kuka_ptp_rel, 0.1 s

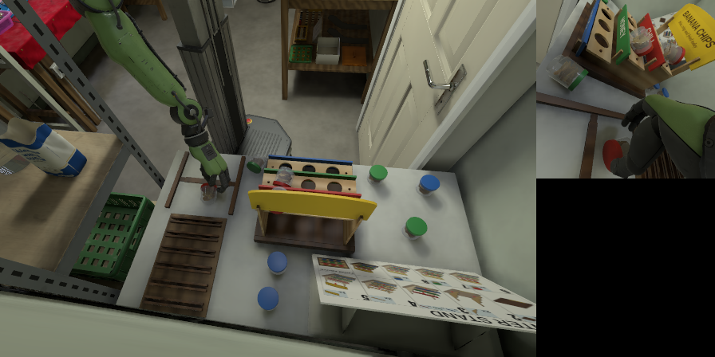R joints -56 70 86 -22 78, 185 -608 68, -23 -23 -95, 92 -38 -13, 56, tips 15 11 124, 24 82 126, 6 82 125, -10 40 66. Torso joints 861. Base. Camera 511 -930 741, -21 48 -85, 95 32 -6

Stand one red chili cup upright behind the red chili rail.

PTP_REL {A1 0.95, A2 -0.84, A3 1.02, A4 -3.83, A5 2.06}
GRIP(56.1)
